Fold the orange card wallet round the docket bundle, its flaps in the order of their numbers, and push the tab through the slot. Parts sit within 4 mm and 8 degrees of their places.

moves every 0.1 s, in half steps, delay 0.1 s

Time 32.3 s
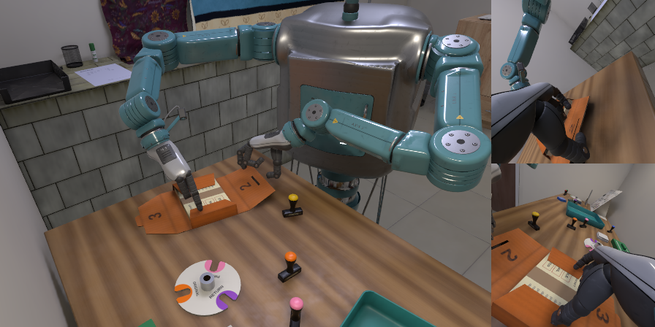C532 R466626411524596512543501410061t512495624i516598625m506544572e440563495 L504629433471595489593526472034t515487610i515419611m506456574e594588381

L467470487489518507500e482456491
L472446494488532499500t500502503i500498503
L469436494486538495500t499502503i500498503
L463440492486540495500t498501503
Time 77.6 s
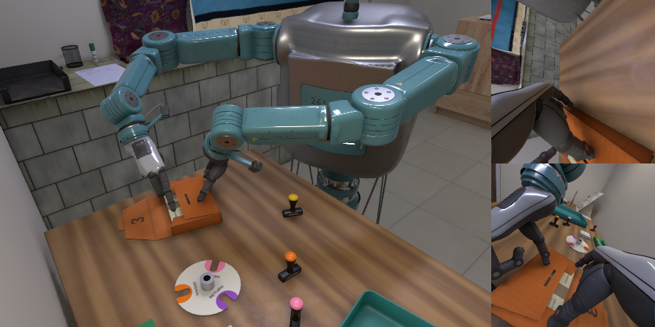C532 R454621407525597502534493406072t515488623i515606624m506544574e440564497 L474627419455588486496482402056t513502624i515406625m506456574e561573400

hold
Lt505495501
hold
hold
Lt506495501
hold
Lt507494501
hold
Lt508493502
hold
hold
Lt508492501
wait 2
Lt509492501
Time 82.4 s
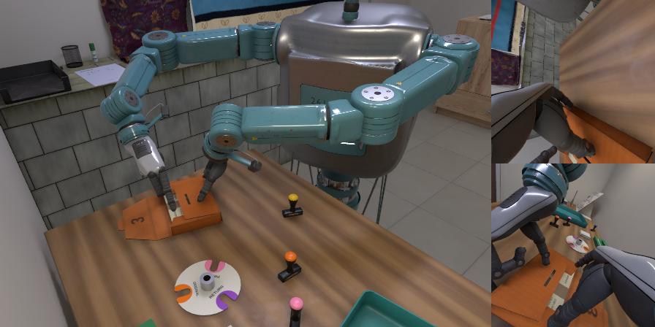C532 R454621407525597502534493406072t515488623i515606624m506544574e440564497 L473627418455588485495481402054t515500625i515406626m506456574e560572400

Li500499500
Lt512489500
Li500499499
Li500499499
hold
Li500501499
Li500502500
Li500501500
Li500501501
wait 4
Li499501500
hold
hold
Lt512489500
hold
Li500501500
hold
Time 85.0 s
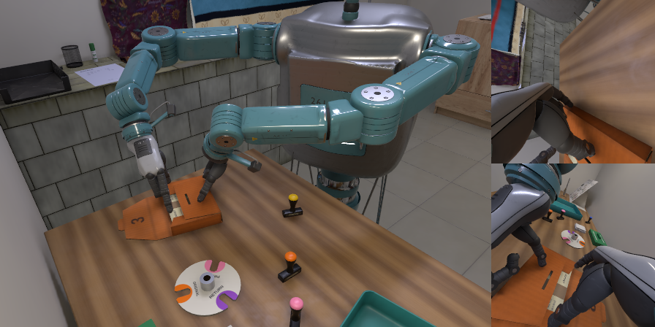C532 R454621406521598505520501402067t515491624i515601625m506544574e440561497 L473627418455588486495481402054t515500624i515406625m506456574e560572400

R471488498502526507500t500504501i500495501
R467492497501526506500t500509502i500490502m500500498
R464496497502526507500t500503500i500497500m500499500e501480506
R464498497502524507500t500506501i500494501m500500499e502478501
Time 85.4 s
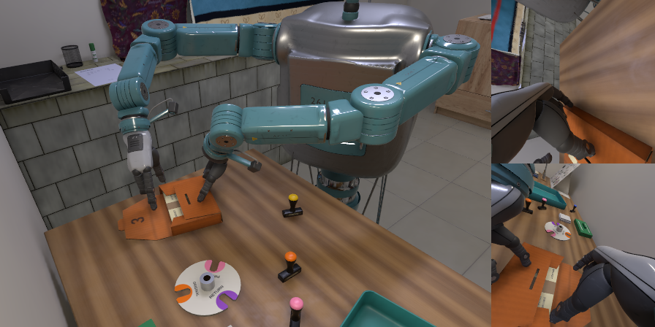C532 R447618406517599502500503400056t515498626i515594626m506544573e439557499 L473627418455588486495481402054t515500624i515406625m506456574e560572400

R462500496502524507500t500496499i500502499m500500501
R462504496502526507500t500500499i500498499
R464506495502524507500
R465508493502522504500t500504499i500497499
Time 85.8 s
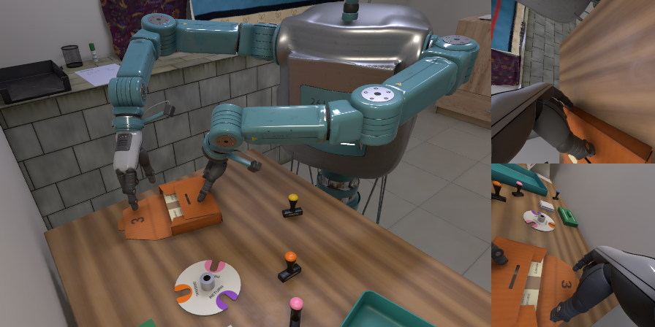C532 R439619405512599501481504402055t515498625i515592626m506544574e440553498 L473627418455588486495481402054t515500624i515406625m506456574e560573400

R468514493502520504500i500496497
R471520492502520504500t500504499i500495493
R476522492502520504500t500505496 Lt511488501
R478520493504522505500t500506493i500496493
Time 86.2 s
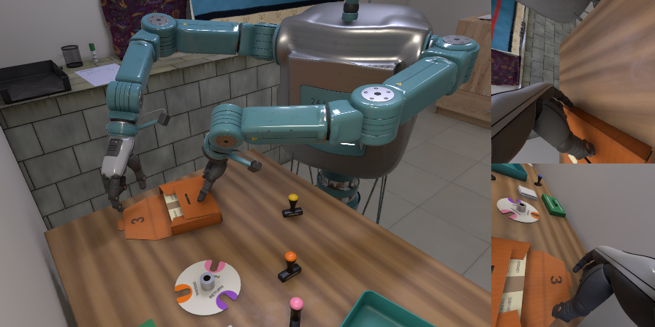C532 R433622403510599501466504406047t515503624i515586621m506544574e440553496 L473627418455588486495481402054t515500624i515406625m506456574e560573400

R482520491504522505500t500505493i500497495
R486524489502520504500t500504493i500496493
R489526489503520502500t500506493i500498498 Li500502500
R490524487503522502500t500508498i500494499m500500498
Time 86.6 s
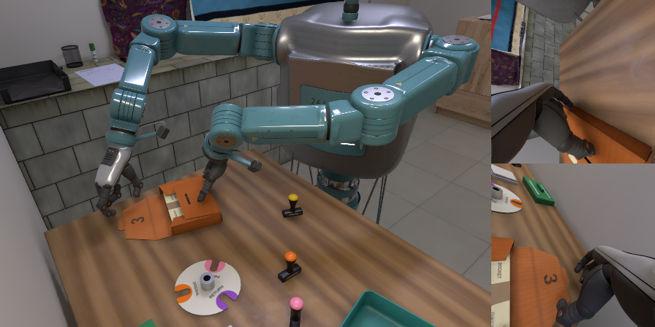C532 R429626402507600502452505413038t516510615i516581613m506544574e441553492 L473627418455588486495481402054t515500624i515406625m506456574e560573400

R493526487504522505500t500501497i500498497m500500501
R494524488504520505500t500502497i500499499m500500501 Li500501500
R498514493t500507498i501494498m500500499e503514487
R498506499500504500500t500499497i500500497m500499500
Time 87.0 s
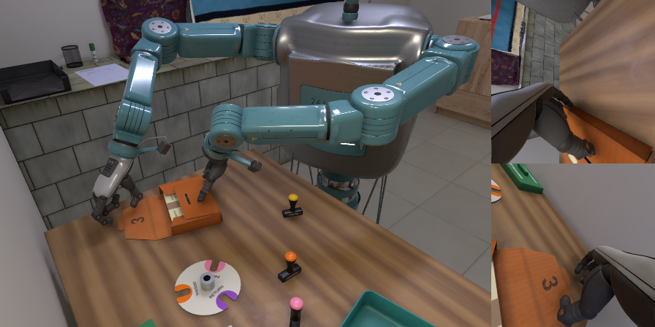C532 R428631399505600504439506421032t515515611i515579611m506544574e443555485 L473627418455588485495481402054t515500624i515406625m506456574e560573400

Rt500500501i500499499m500499500 Lt511488501
Rt501506499i501495498m500500498
Rt500499500i500502500m500501500
Rt500503498i500497498m500500499
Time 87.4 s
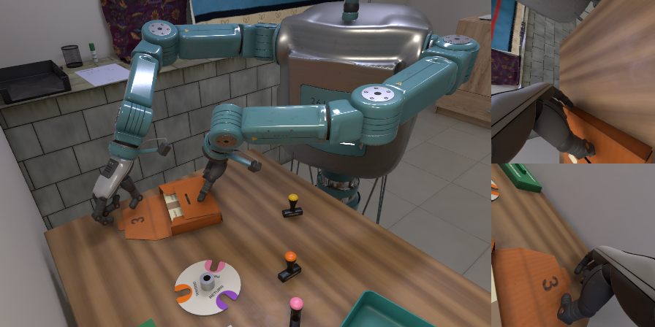C532 R428631399505600503438506421024t516519610i516574609m506543573e443556486 L473627418455588485495481402054t515500624i515406625m506456574e560572400

R498506499t500496497i499505499m500500502
R498516499i500503499
R498522499
R500522500
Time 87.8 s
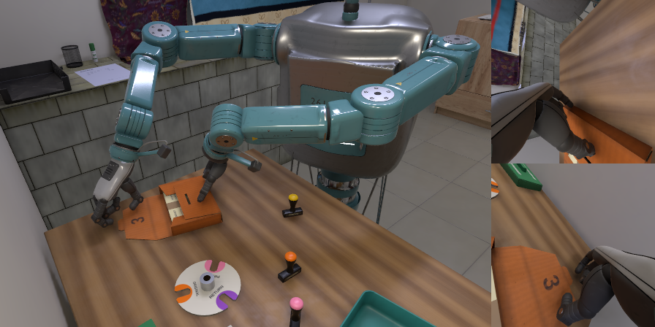C532 R428633399505600503438506421029t516517607i516578608m506543574e443557485 L473627418455588485495481402054t515500624i515407625m506456574e560572400

R503516500
R509510502
R514506505
R514506505 Li499501501
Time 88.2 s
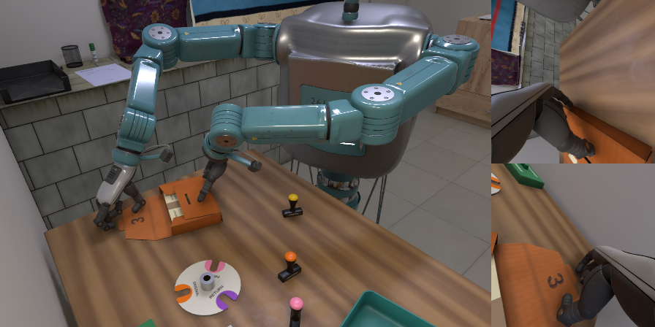C532 R429635400505600503438505421030t516516607i516578607m506543574e443558485 L473627418455588485495481402054t515500624i515406625m506456574e560572400

R511506506
Lt511489501
Li500501500
R502506501i500498501
Li500499500
R503508502500498500500i500497501 Li499500500
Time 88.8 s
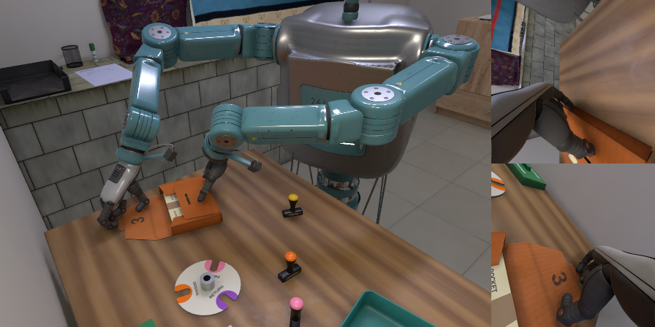C532 R430635400505600503438505421031t516516607i516580607m506543574e442558486 L473626418455588486495481402054t515500625i515406626m506456574e560572400

R508510503498498503500i500497500
R509510505496500505500
R509508505495500504500i500496500 Li500500499
R508508503495498504500i501495499
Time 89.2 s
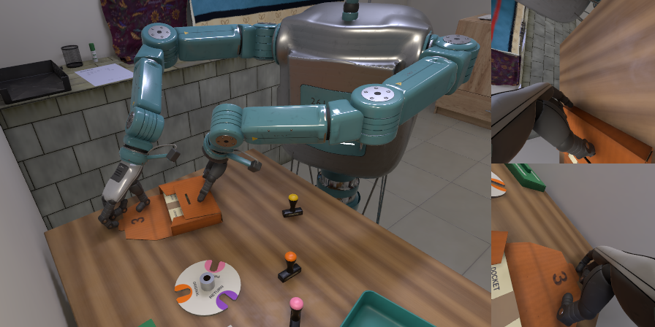C532 R431635400502600500438501421030t515517607i515581609m506543574e442558487 L473627418455588486495481402054t515500625i515406626m506456574e560572400

R508508503495498504500t501498500i501494498
R509508502494498505500t501497500i501493498
R509508502494498505500i501492497 Lt510489501
R509506502 Li500501500
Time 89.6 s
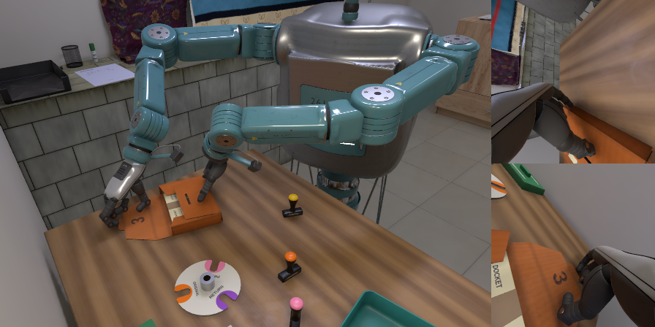C532 R431635401498600495438495421030t515518607i515581609m506543574e441559489 L473626418455588485495481402054t515500625i515406625m506456574e560572400

R510500503502500497500t501496500i501491497e501488498 Lt510490501
R513496503510500490500
R516494502515498487500t501498500i502490497
R519500505513498490500t500501500i502489497 Li499502501
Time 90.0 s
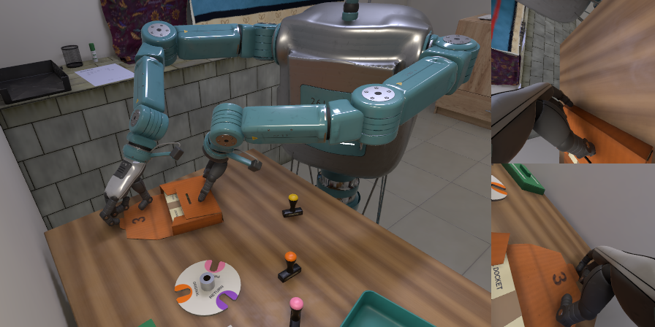C532 R432634401501600499438500422033t516515607i515582608m506543574e442557489 L474626418455588485495481402054t516500625i516406625m506456574e561572399

R522510507508498493500i502488497
R519522508 Lt509491501
R506522505503498500500i500497501
R495506506503500500500i500501502 Lt509491501i499502500
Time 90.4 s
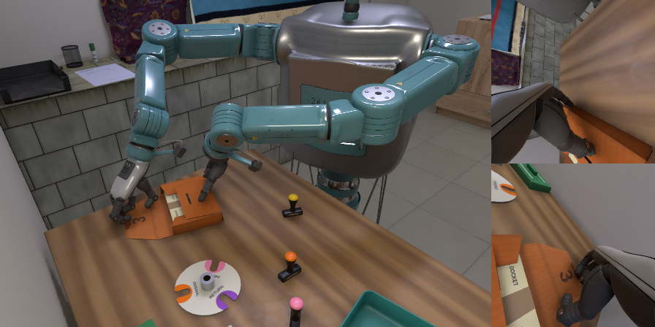C532 R435635402505600503438506421026t516516607i517570604m506543574e442556487 L474626419455588486495481402054t516500625i516406626m506456574e561572400

R483482512505506496500i499503502 Lt508491501
R479474514504508495500i499504502
R488484506i499505502
Ri499505501
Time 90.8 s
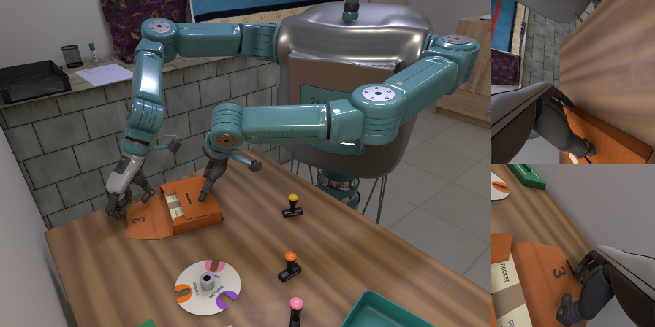C532 R433631405507600505436508424028t516516607i517573607m506543574e442555489 L474626419455588486495481402054t516500625i515406625m506456574e561572400

Lt507492500i498502500
hold
hold
hold
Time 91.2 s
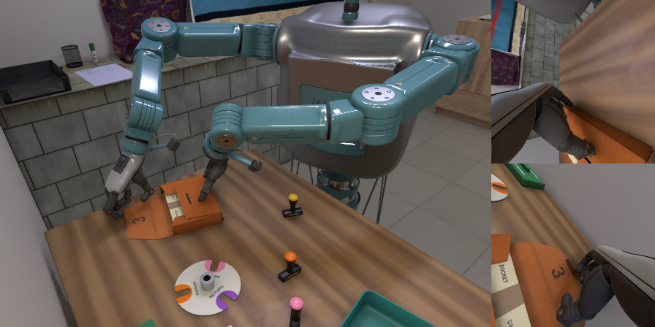C532 R433631405507600505436508424030t516516607i516578608m506543574e442555489 L474627419455588486495481402054t515500624i515406625m506456574e561572400

Li499502500
hold
R489506504503502500500
R477514513505508496500
R476522514505508496500
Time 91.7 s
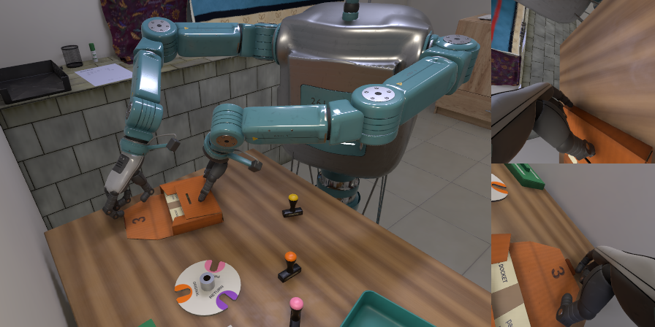C532 R432631405507600506436509424030t516516607i516578608m506543574e441555489 L474627419455588486495481402054t515500624i515406625m506456574e561572400

R489524507
R502518501 Lt507491501
R509508502
R512506504 Lt508491502
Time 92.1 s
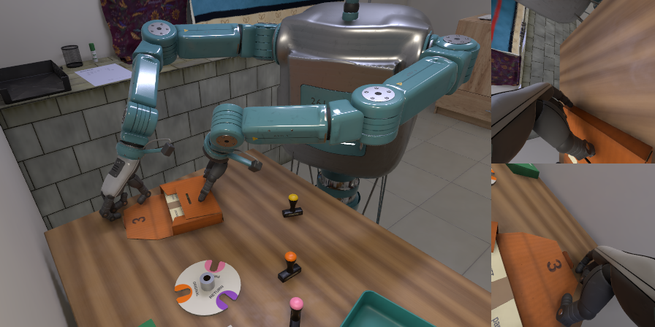C532 R429635407508599507433511426030t516516607i516577607m506543574e441557490 L474627419455588486495481402054t515500624i515406625m506456574e561572400

R511506506501500498500i500501501
R509502505 Li500502501
R506494502e500490503
R504486501e500486503
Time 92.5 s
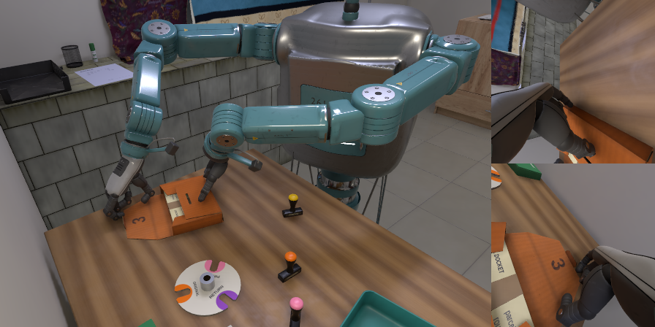C532 R432635408509599507433511427031t516516607i516579608m506543574e441556490 L474626419455588486495481402054t515500625i515406625m506456574e561572400

R504478501e499488507 Lt507491501
R508474503i501496499e499486507 Li499501500
R512470504
R518472506i501494499 Lt507492500
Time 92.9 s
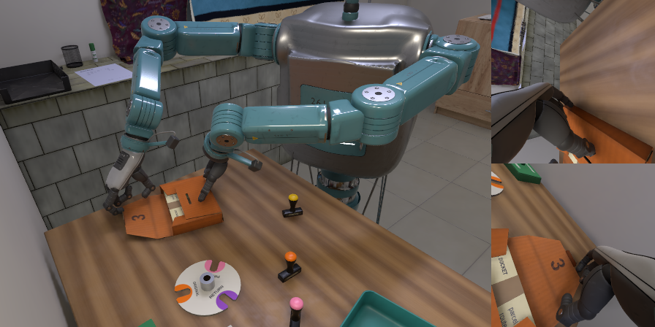C532 R432630409509599507433511427032t516516607i515582608m506543574e441553492 L474626419455588486495481402054t515500625i515406626m506456574e561572399

R522474507
R528478509i502491498 Li499501499
R533484510t499499501i501491500
R515490504502500497500t499498501i501490500 Li499502500
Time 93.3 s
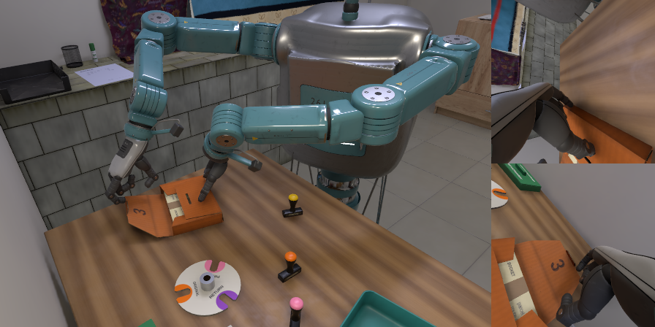C532 R436624410508599507432511427033t516516607i515584608m506543574e441551494 L474626418455588486495481402054t515500624i515406626m506456574e561572399

R482494494505504494500t500499501i501491500 Lt506492501i499502500
R461510485507506491500t499498503i500496503
R458530485506506492500t500498502
R471532488504506495500i499504503 Lt507492501
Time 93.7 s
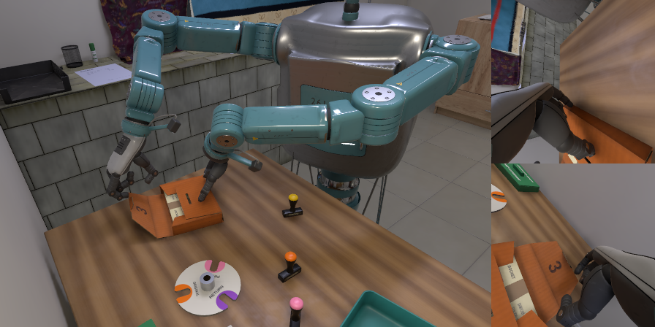C532 R434622409513599509431516429030t515514609i516574609m506543574e441550493 L474627419455588486495481402054t515500624i515406625m506456574e561573400

R486516495i499505501
Ri500505500 Li500502501
hold
Rt500499501i500502500
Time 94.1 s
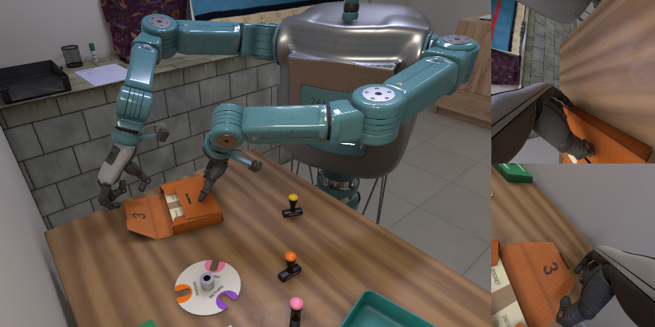C532 R431626408515598511430518431034t515513610i515579612m506543574e442553490 L474627419455588485495481402054t515500624i515406625m506456574e561572399

R498516499502502497500t500498502i500502502
R502538501503504492500t500499502i500501501e503510487
R514534505505506491500t500498503i500503504
R527510511506506492500i500501502
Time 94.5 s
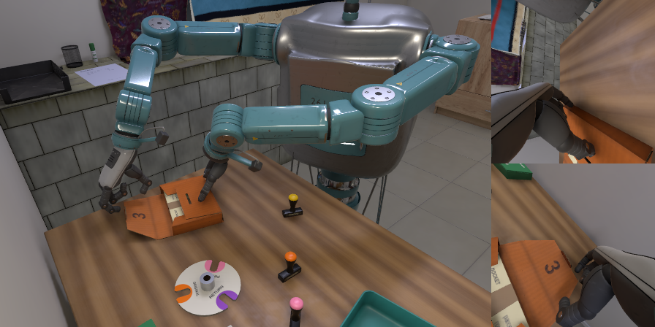C532 R431630408518598512429521432037t516511612i515582613m506543574e442554488 L474627419455588486495482402054t515500624i515406626m506456574e561572400

R536480513506506492500t500498504i500503505 Li499503500
R534454511506506492500
R533444513505496494500i500502503
R535444517501478496500t499499502
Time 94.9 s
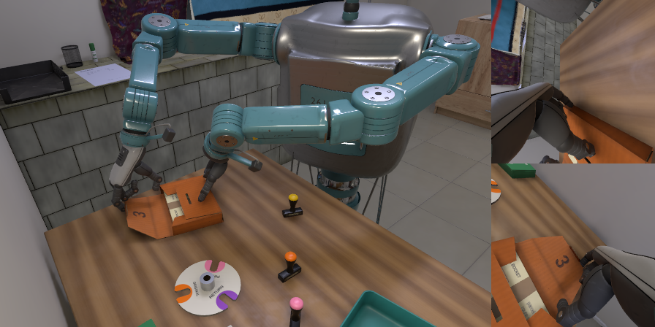C532 R438626411524596515427527437041t516509616i515586618m506544574e442551490 L474627419455588486495482402054t515500624i515406625m506456574e561572400

R526460515500476497500
R512482507498488499500i500498501
Ri500497500
Lt507491501
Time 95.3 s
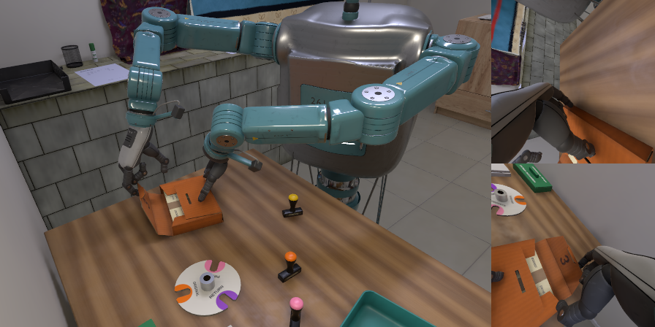C532 R444618414523596518436529428043t515508618i515588619m506544574e441548495 L474627419455588486495482402054t515501624i515407625m506456574e561572400

Ri501497501
R493502502494478495500t501497504i501500505
R484502508483444486500t501498503e490518543
R477504510479434481500t500497505i501501506e490530543 Li500502500
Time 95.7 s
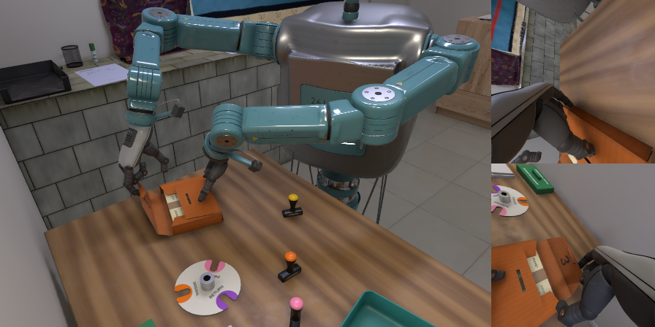C532 R443618414523596517441528424043t515507619i515588621m506544574e441549496 L474627419455588486495482402054t515500624i515407625m506456574e561572400

R476508504481444482500t500498503i501499503e493534522
R480512500484450482500t500498503i501500503
R481514498484452482500t503498501i501500501 Li499502500
R480524497483450479500t501496501i501503501
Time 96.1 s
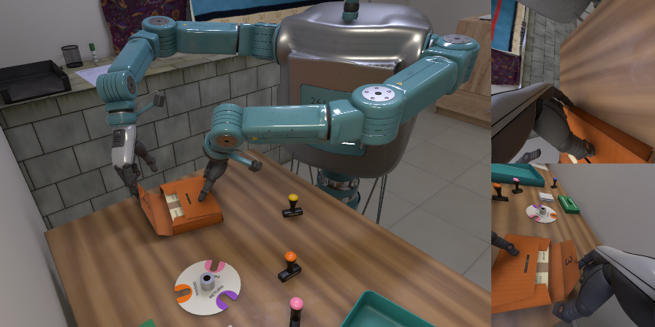C532 R439619415529594515482521404048t515504624i515590626m506544574e439556501 L474627419455588486495482402054t515500624i515407625m506456574e561572400

R482540494483446476500t499496500i500503500
R492552491480452477500
R505554491479470484500t499499500i500501499
R513538493486484495500 Lt507491501
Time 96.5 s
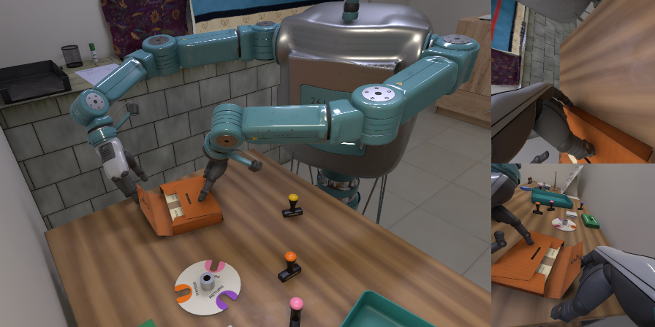C532 R436626414540591515520507402054t515500624i515594627m506544574e441568492 L474627419455588486495481402054t515500624i515406625m506456574e561572400

R519514495499486504500
R522492494510482513500i500500499 Li499502501
R523480493518476519500 Lt506490502
R527476488528472526500
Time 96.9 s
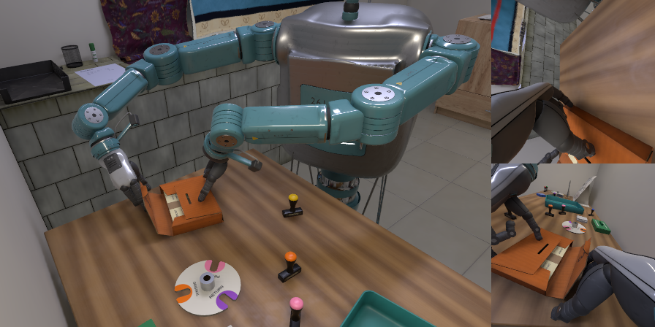C532 R439629413537591517531505405054t515500624i514594626m506544574e442570489 L474627419455588486495481402054t515500624i515406625m506456574e561572400

R529476482537474531500i503501500e525452426
R522482484532480527500e526458434
R510490490518490516500i503502500 Lt507491501
Li500501500
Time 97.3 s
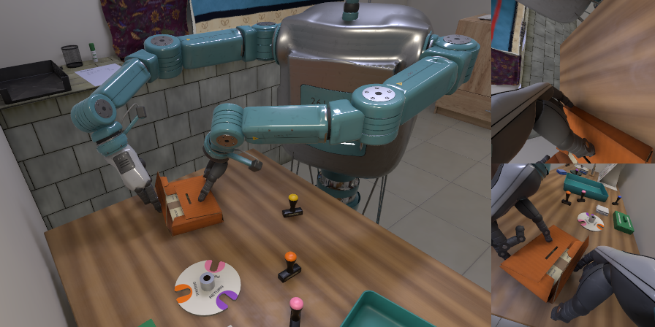C532 R444625411515590541543531416053t515500624i515592625m506544574e446562477 L474626418455588486495481402053t515500625i515406626m506456574e561572399

Ri502503499
Lt507492500
R507500488502506501500i502503500 Lt506493500
R519498469506518502500
